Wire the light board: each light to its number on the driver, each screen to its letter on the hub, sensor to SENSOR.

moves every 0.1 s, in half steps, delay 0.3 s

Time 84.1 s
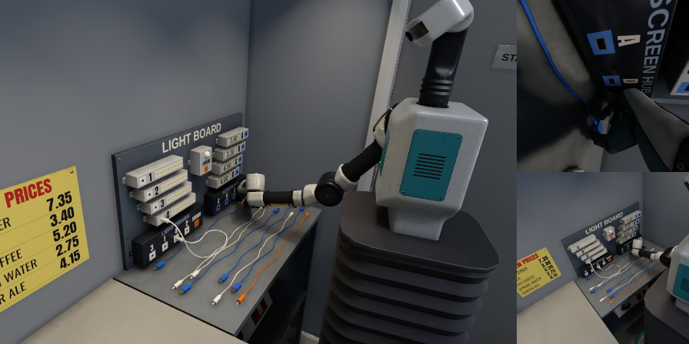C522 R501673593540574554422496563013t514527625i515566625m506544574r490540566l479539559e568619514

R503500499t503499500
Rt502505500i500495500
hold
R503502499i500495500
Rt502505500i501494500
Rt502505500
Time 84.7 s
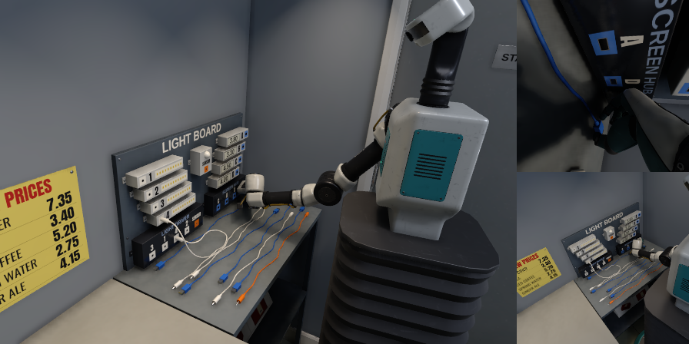C522 R501673592541574554423496563013t513527624i515566625m506544574r490540566l479539559e567619514

Rt502505500i501493500
Rt502505499i501493498
Rt503517494i503482493m500500498r500500498l500500498
R505502498498500499500t505527488i506472486m500500497r500500497
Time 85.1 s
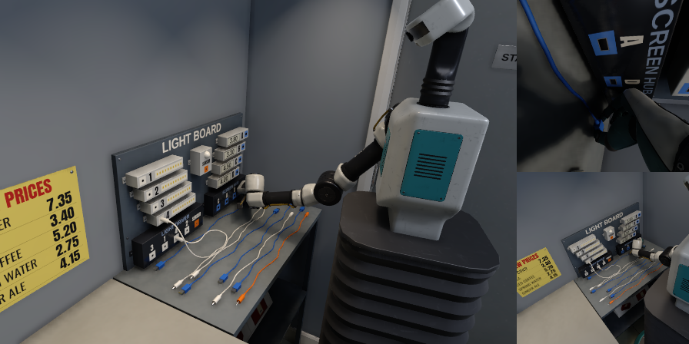C522 R500673593540574554422496563006t513532625i515561626m506544574r490540566l479539559e567619514

Rt505530486i506469484m500500497l500500497
Rt504530487i506468484m500500497r500500497
Rm500500497r500500497l501501497
Rt505529487m500500497r500500497
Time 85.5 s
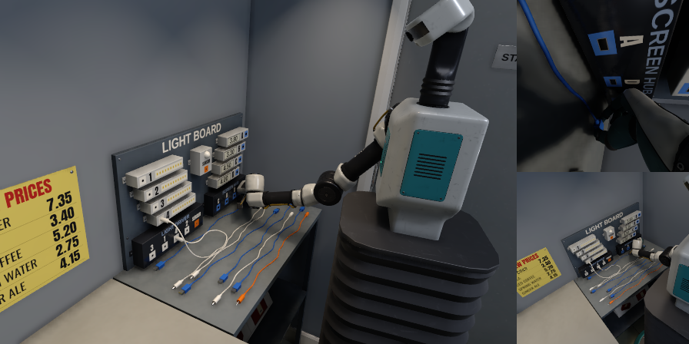C522 R500673593540574554422496563002t514534624i516559626m506544573r490540564l479539558e567619514

Ri506469484m500500497r500500497l501501498
R504498495m500500497r500500497l500500498
R504490495
R503478497m500500497r500501498l500500498
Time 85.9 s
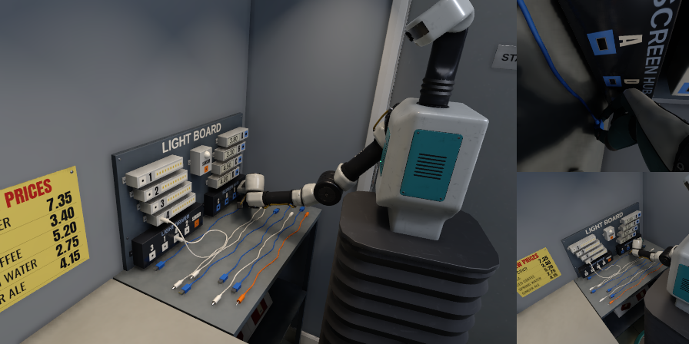C522 R500673593540574554423496563002t513535624i516559626m506544569r490540561l479540555e567619514

R501464498t505523491i505476489m500500497r500501498
R501466498t504514496i503484494l500501498
R502478496m500501498r499501499
Rt503514496
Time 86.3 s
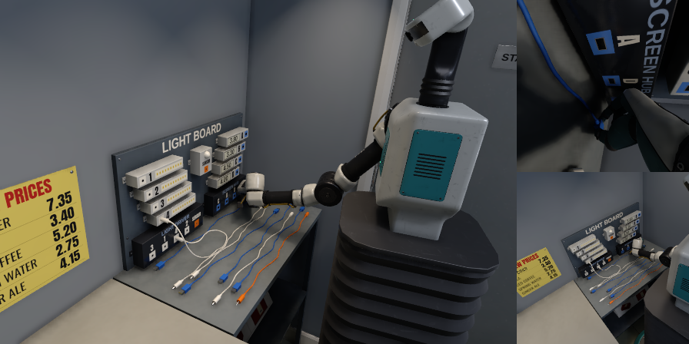C522 R501672593541574554423497563002t513534624i516559626m506544566r490540558l479540553e568619514

Rt502515495r499502499l500501500
hold
R503494497500498500500
R511486494495488498500
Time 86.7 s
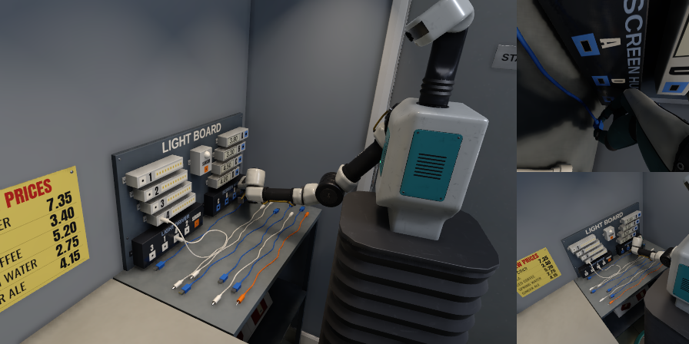C522 R501668592541574554422497563004t514533624i516559626m507545563r490541556l478541551e569620514

R522474490490476493500
R532456483486466492500
R539440476485460489500
R541434468484454486500t502517495i502483494
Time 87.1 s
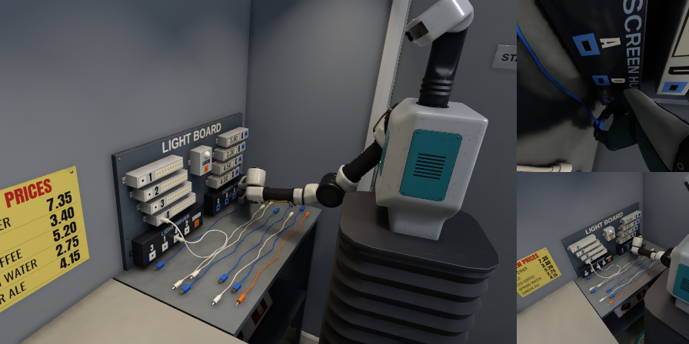C522 R501668592540574554421498561004t514533624i516559626m507545563r490543556l478542551e571621514

R539436456485448485500t503520493i503480492
R529450450485442485500t503523492i503477491
R515468447486440487500t504525490i504474489
R500488452488440492500t505528488i502472486
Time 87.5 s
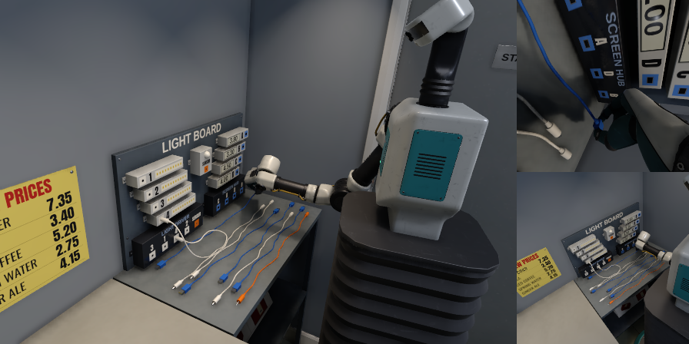C522 R508658588531577556408509538004t514533624i516559626m507545563r490543556l478542551e584626516

R488502459490440498500t508530486i500470483
R476516470492442503500t510530487
R468530479494440508500i505470485
R463542490495440511500
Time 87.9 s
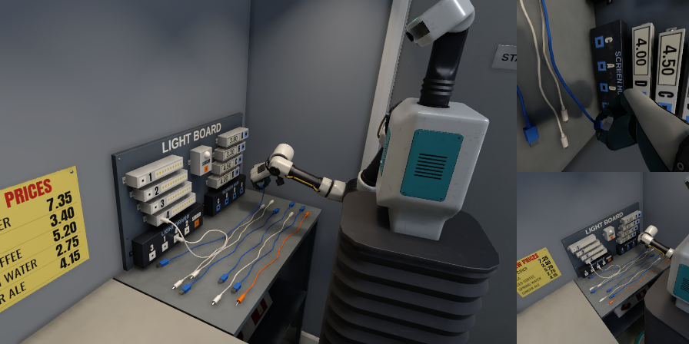C522 R510652579514580558402518498002t511535624i519558626m507545563r490543556l478542551e595627520

R462544502496440514500
R466538511496442514500
R473530516497440516500
R479522517498442519500
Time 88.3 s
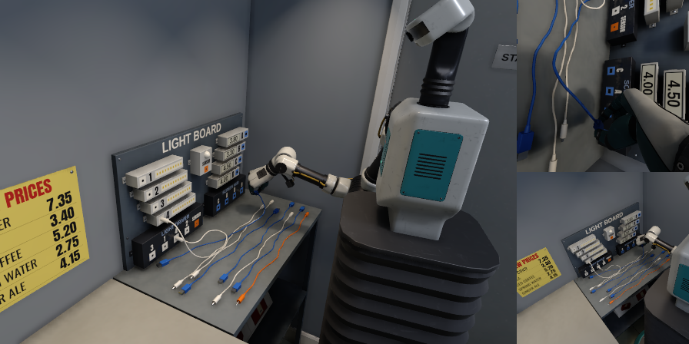C522 R504657574487582555410514459003t513533624i516558626m507545563r490543556l478542551e600625525

R486516516497442521500
R489510515497450521500
R485502515498462519500
R479496513499476513500t506529488i505474488
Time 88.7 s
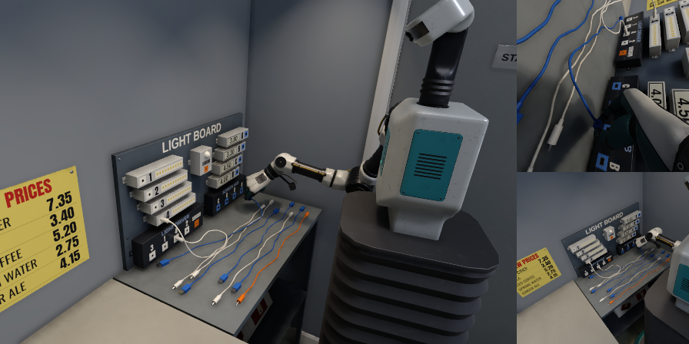C522 R497664576459580543432505427003t514533624i516558626m507545563r490543556l478542551e599619535

R475494511t505521492i503481492m500500499r500501499
R480496506t504516495i502487495
Rt502516495
Rt501515495i502485495
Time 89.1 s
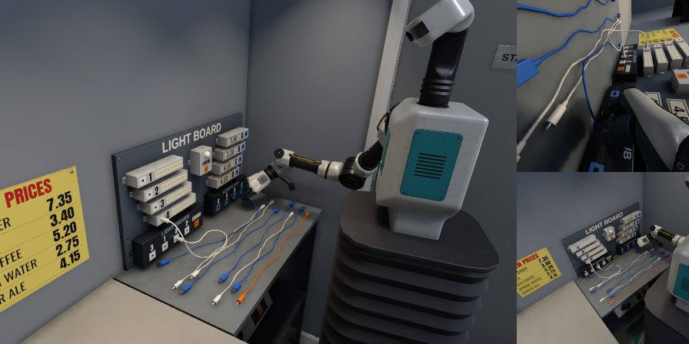C522 R493665579440574529454498411003t515533625i516558626m507545563r490543556l478542551e593613541

Rm500500501
hold
hold
R499496497504494500500
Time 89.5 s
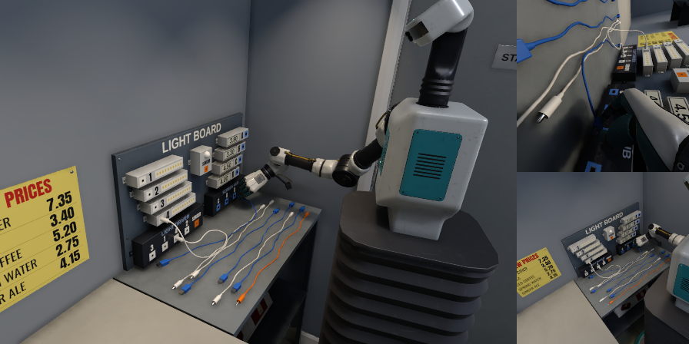C522 R490665580439574528456497410004t517533624i516559626m507545562r490543555l478542551e589612541

R498494499506490501500t500514495i503484494
R496494500506486501500
R497496501507486499500
R493496501
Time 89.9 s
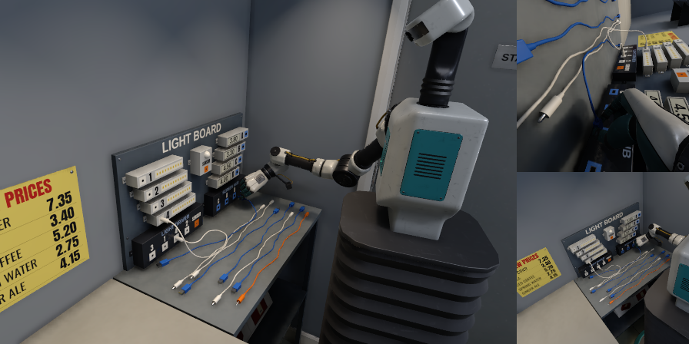C522 R490665580439574528457498410004t517534624i515559626m507545563r490543555l478542551e588612541

R493496501
R491494500t499515495
R493496501
R493494501
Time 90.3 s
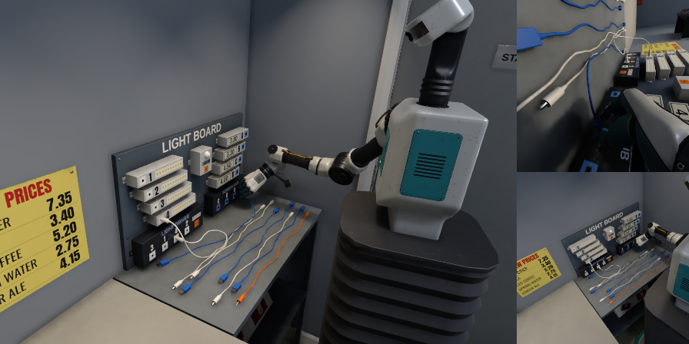C522 R489665581437573526464502407004t516533624i516559626m507545563r490543555l478542551e584610541

R495494502
Rt501518494i503481493
R496494500t501521493i503478491
Rt501523491i503475489
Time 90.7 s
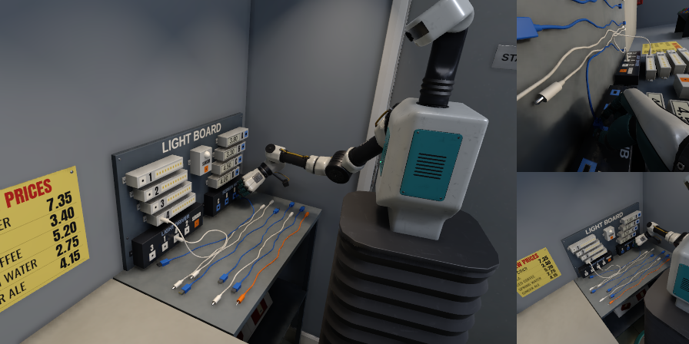C522 R487665582437573526464502407004t515533624i516559626m507545563r490543555l478542551e581609541

Rt501526489i504472487
Rt502529488i505470485
Rt502530487i504469484
R492494499t503535483i506464479
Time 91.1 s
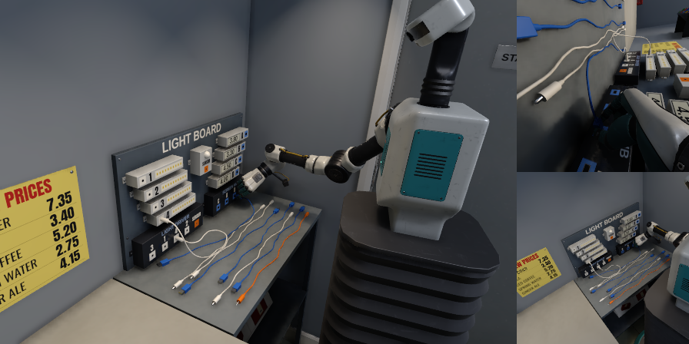C522 R487665582437574525464502407003t515534624i517559626m507545563r490543555l478542551e581609541

R487494501t503536481i507463478
R481494503
R478492505
R475492506i507463478
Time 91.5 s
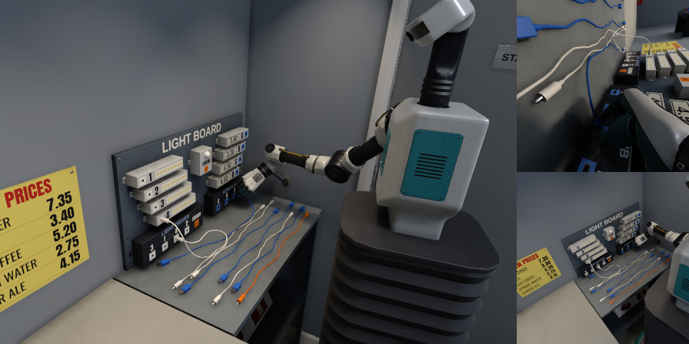C522 R487665582437574525464502407003t515534624i516559626m507545563r490543555l478542551e581608541

R475492506
R475492506
R474492508t502536482i507462478
R475494506
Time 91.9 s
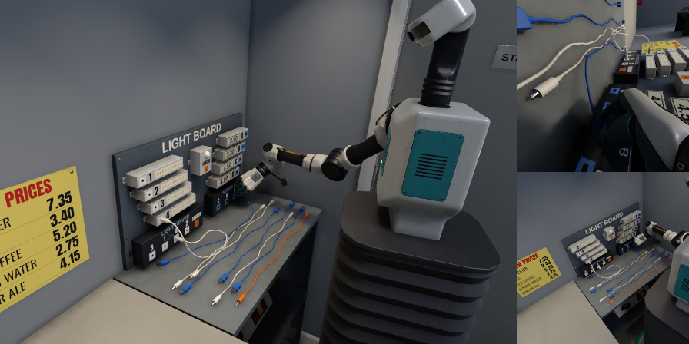C522 R486665582438574525465502407002t517535624i516559626m507545563r490543555l478542551e577607541

hold
R481492503
hold
hold
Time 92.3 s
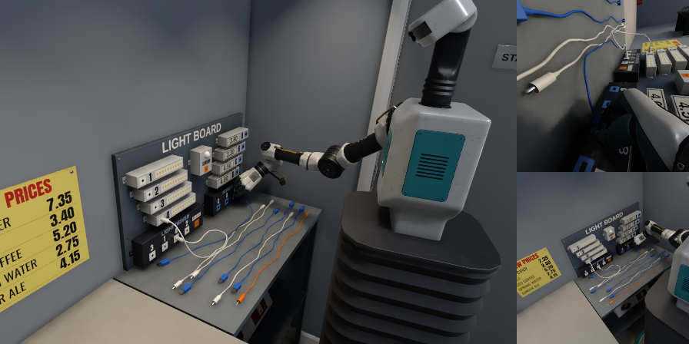C522 R484665583438574525465502406002t519535624i516559626m507545563r490543555l478542551e573604541

R489492500t500519493i503479492
R497492497t499500500i500499500
R500492496t500498500i500502500
R500492496501500503500t500497500i499504500
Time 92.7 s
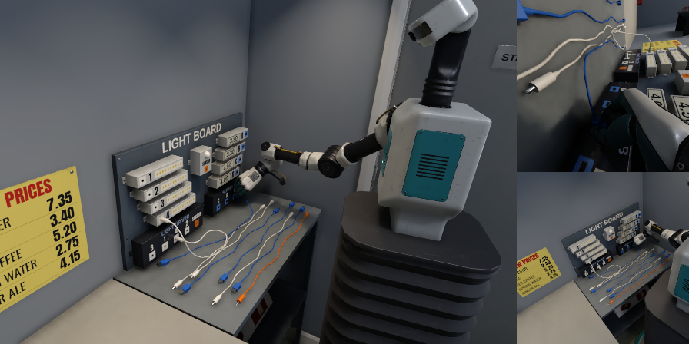C522 R484665583438574525465502406002t519535624i517559626m507545563r490543555l478542551e573604541

R502490495t498494500i499507499m500500502r500499502l500499501
R510486492t496494500m500498506r501496504l500500503
R523478488t495494500i499503499m500499504r500499505l500499504
R533472484t496498500m500499508r500499503l501498506
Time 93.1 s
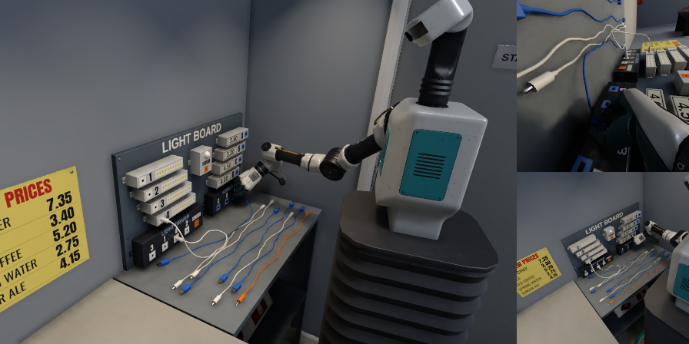C522 R484665583437573526465502406008t520531624i517562626m507545563r490543555l478542551e576606541

R541464481t498500500r500500506
R543464478t500502500l500499502
R530474483m500500502r500499504l500500502
Rr500500502
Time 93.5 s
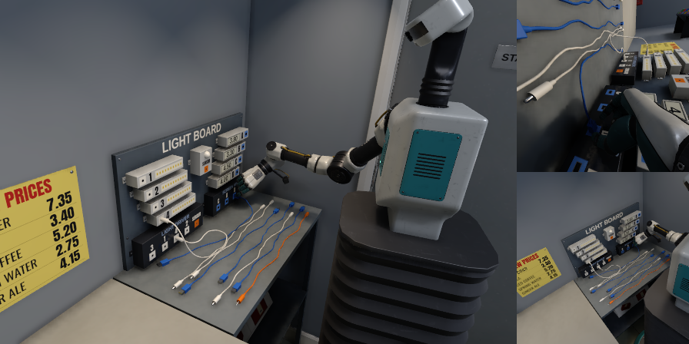C522 R488661581437573526465502407015t515526624i516567625m507544570r490541561l478540556e584609542

R502494496
Rm499500501
hold
R504494495497506497500t500487500i500513500
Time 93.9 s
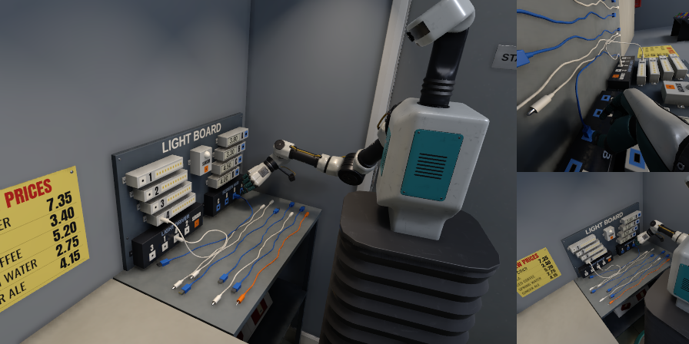C522 R493657578437573526465502407013t515527624i516566625m507543573r490540566l478539559e594611544

R514486489490516493500t500477500i500523500
R522480479481526489500
R529476469473536486500
R530478463470542484500
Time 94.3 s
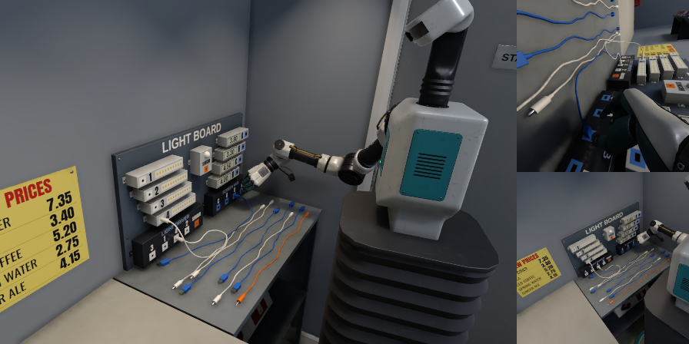C522 R493657578438574526462501407022t515521624i516573625m506543574r490540566l478540559e594611544

R529482460468546483500
R525488459468546483500
R523492458467546485500
R523494458467546485500
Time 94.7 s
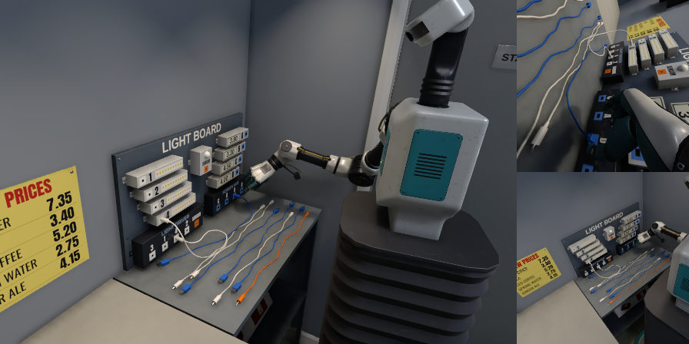C522 R499653573452584526440490420047t515505624i516589625m506543574r490540566l478540559e603612544

R525496459465546486500
R528496458465546486500
R528498458466544487500
R527498455466544487500
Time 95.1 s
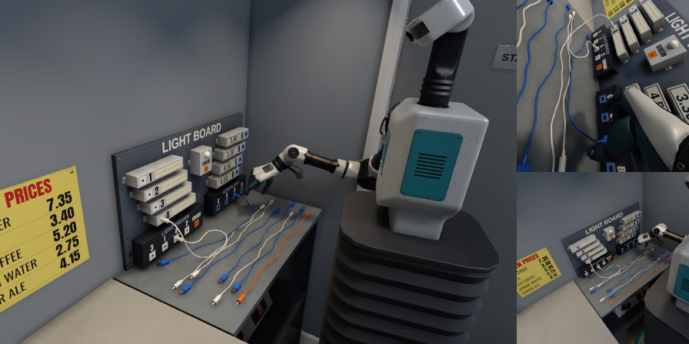C522 R505653565468593518418483446047t515504624i516589625m506543574r490540566l478540559e611614542

R523498453466546489500
R520498450465546491500
R517498448465546491500
R515498447465546491500
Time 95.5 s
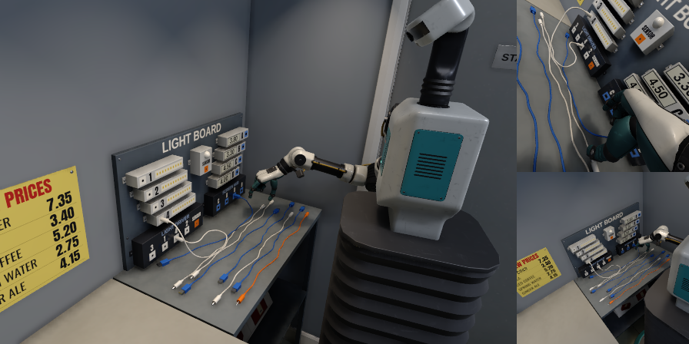C522 R510653556479598504405481477047t515504624i516589625m506543574r490540566l478540559e618617538

R515498447464546493500
R510500448464544493500
R503500449464544493500
R496498454466540493500
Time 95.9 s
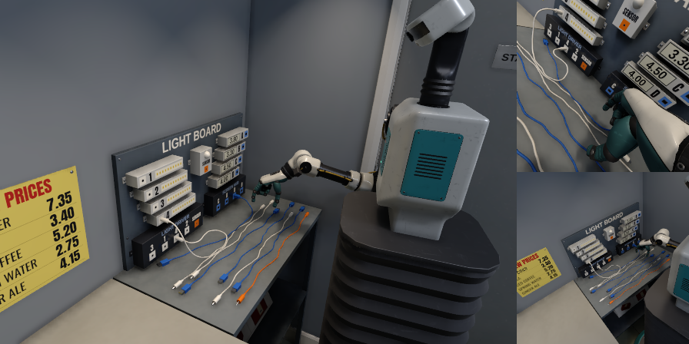C522 R514653545483598486402485513047t515504624i516589625m506543574r490540566l478540559e622621531

R492498464472534494500
R493498477482522496500
R495498487492510499500
hold
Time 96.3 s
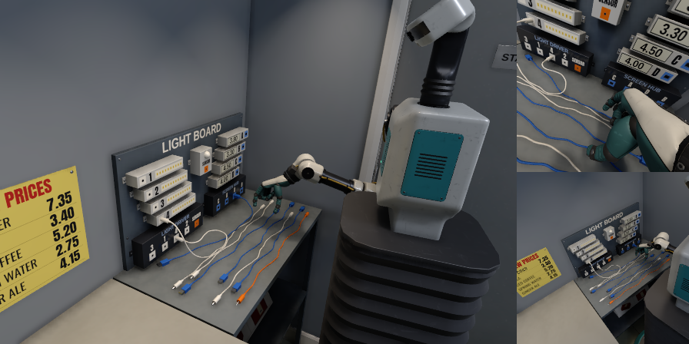C522 R514653536480593468410495542047t515504624i516589625m506543574r490540566l478540559e622626521

hold
hold
hold
hold
R496500498
